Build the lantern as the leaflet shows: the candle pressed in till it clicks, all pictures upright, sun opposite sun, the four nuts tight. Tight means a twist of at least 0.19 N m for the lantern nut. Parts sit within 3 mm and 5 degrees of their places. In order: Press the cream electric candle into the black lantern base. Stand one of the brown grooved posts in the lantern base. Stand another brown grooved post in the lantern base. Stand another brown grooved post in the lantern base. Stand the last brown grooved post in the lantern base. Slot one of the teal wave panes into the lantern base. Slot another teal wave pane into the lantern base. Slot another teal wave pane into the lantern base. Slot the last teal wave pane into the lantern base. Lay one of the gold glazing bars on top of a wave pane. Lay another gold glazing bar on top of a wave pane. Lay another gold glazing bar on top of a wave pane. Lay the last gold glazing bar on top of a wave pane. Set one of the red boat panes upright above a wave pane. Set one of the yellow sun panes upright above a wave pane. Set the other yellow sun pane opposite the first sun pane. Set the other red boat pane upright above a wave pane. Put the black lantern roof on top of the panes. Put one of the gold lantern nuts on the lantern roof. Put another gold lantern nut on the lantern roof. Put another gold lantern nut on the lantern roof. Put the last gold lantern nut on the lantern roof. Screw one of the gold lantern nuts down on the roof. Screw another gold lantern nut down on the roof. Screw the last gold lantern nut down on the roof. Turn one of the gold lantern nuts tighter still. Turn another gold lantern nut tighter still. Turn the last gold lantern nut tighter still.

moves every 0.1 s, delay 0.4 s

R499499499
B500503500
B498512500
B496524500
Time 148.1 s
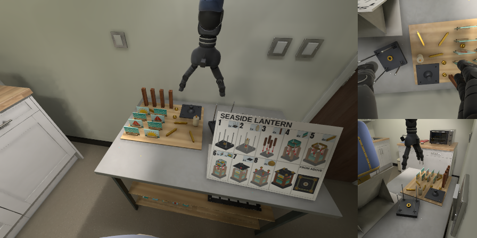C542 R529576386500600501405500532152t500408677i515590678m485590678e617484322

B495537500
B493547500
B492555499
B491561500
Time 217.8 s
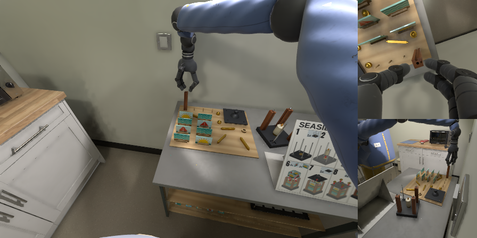C542 R515605438501600500417501556028t500474677i515524678m485524678e572505345

R500505499t500497500i500503500m500503500e496501501
R500513499e495499500
R500523499t500498500e494501501
R500530499501499500500e496506503
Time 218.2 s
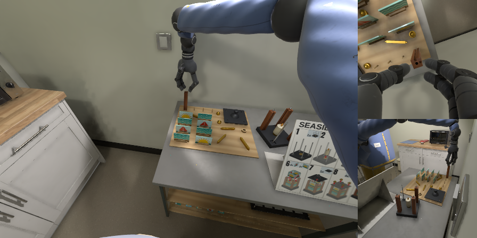C542 R515605439500600501417500555028t500474677i515524678m485524678e572505345

R500533499
R500530499
R500523499
R499515499
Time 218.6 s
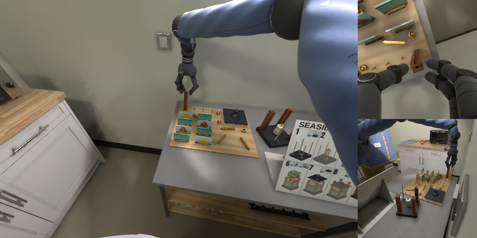C542 R516614439501600501416500555033t500471677i515527678m485527678e571504345

R499507498
hold
R499498499
hold
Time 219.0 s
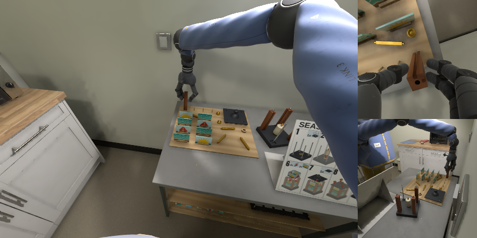C542 R516625439500600501416500555033t500471677i515527678m485527678e572510346

Rt500504500i500497500m500497500
Rt500505500i500496500m500496500
Rt500505500m500496500
Rt500505500i500496500m500496500
Rt500505500i500496500m500496500
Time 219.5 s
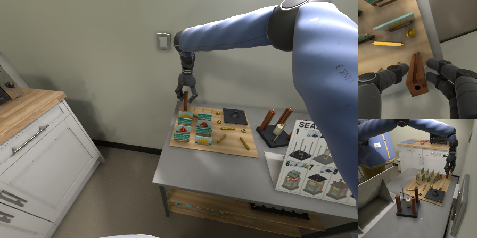C542 R516625439500600501416500555033t500472677i515527678m485527678e573510347

Rt500505500i500496500m500496500
Rt500505500i500496500m500496500
Rt500499500i500496500m500496500
Rt500499500i500501500m500496500
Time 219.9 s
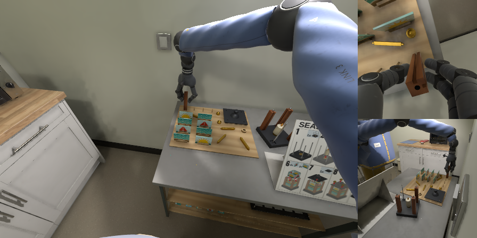C542 R516625439500600501416499555022t500478677i515522678m485522678e573510347

Rm500496501
Rm500496501
Rm500495500
Rm500494500
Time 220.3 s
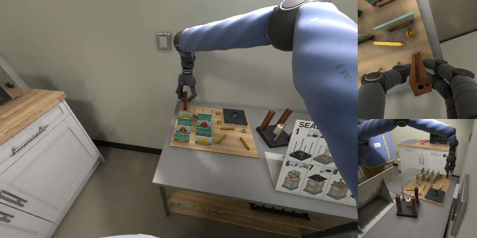C542 R516625439500600501416499555016t500480677i515520678m485518678e573510347

Rm500494500
Rt500502499i500499500m500499499
Rt500509497i500493498m500495497
Rt500516494i500488496m500490495
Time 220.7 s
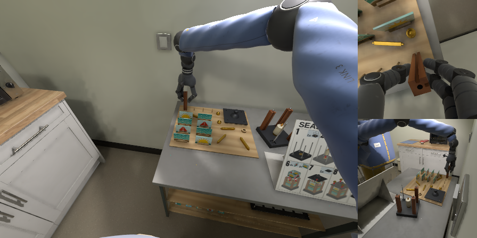C542 R516625439500600501416499555015t500480677i515521678m485513678e573510347

Rt500519492i500485494m500487494
R499498499i500485495m500491496
R499493500i500483494m500495498
R499486500t500517493m500497499
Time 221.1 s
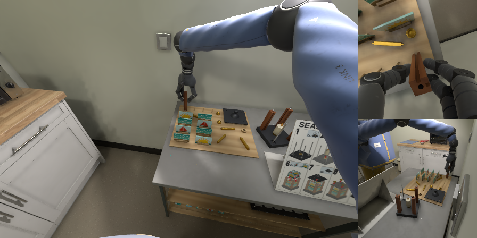C542 R516625439500600501416500555009t500483676i515520678m485507677e573510347

R499474500i500482493
R502466498500498499500i500481493
R513463491499490499500e504474490
R524464482499480500500e518466485
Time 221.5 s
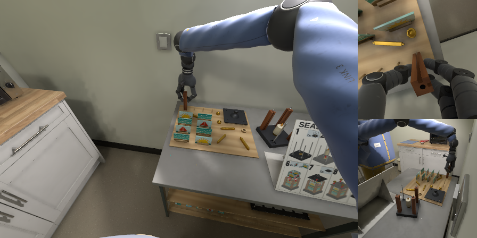C542 R516623439500600501416499555002t500486675i515521678m485499674e573509346

R536466475499469500500i500479492
R544469469499461500500
R548472466499458500500
R549475464499456500500e539460468
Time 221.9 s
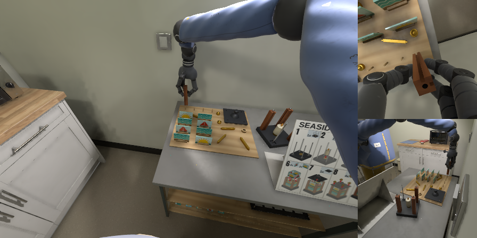C542 R519611437501600501411500546002t500486675i515521678m485500674e577497341

R549478464499455500500e534461466
R549479464498455499500e531463464
R550481464498455499500e529467464
R550482464498455500500e527468463
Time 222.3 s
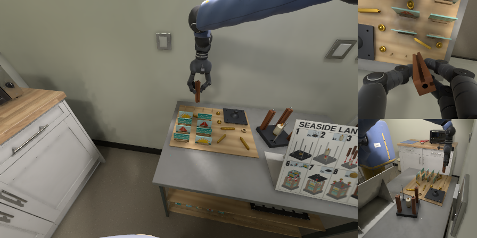C542 R537598424501600502400501492002t500486675i515521678m485500674e594479329

R550483464498454500500e524470461
R550483464499454500500e521471460
R550484463499454499500
R550485463499454499500
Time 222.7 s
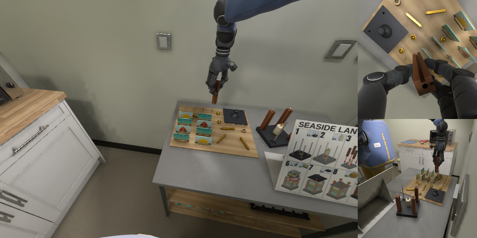C542 R558591409501600501426502433002t500486675i515521678m485500674e608464312

R547487465498456500500t500515493m500498500
R546488466498457500500
R544490468499458499500e521489468
R543491469499460499500e531499470
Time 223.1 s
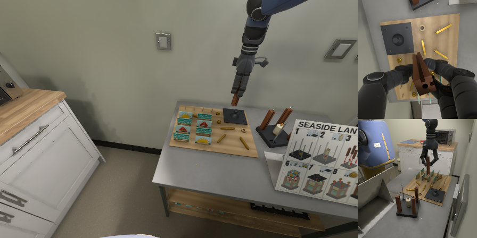C542 R582584392502600501492501400002t500486675i515521678m485500674e616451294

R542492469498461500500e538507472
R542494469498461500500e539511472
R541495470499462499500e538513472
R537499472499465499500e539518475
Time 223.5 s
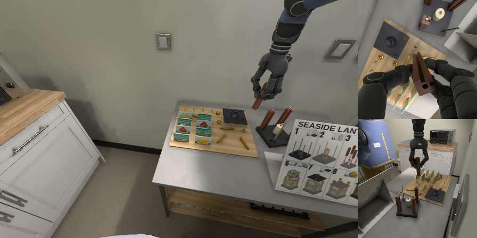C542 R599581381502600501544500410002t500486675i515521678m485500674e626446278

R532502476499469499500e540524481
R522506484499478499500i500478491m500499499e531523490
R511508491499488499500e519517498
R502505497499495499500e508510503
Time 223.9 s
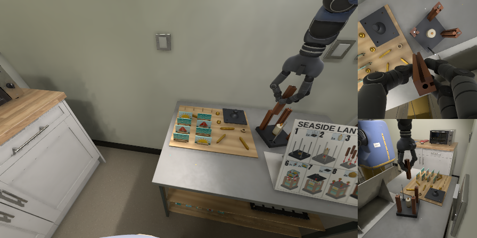C542 R619579367502600501588499452002t500486675i515521678m485500674e643451265

hold
hold
hold
R498500499500500498500e504505503
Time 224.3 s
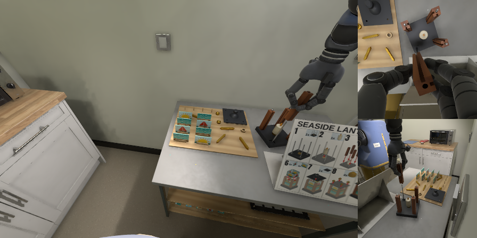C542 R625582362502600500596498472002t500486675i515521678m485500674e652458261

R497502499501500497500e505508505
R495504500501500496500e506509506
R495505499501500497500e506510507
R496505499501500498500e508511506
